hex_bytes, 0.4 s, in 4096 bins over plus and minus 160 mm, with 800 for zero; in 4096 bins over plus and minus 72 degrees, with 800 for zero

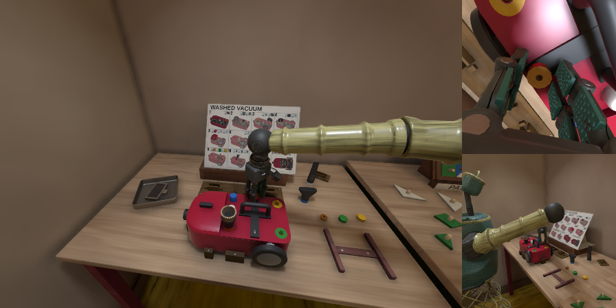R 96 471 469, 0 100 1, -81 1 -58, 37. Base. Camera 624, 0 52 85, 100 0 0

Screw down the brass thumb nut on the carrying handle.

7FD8017F18018028DDD86800800800
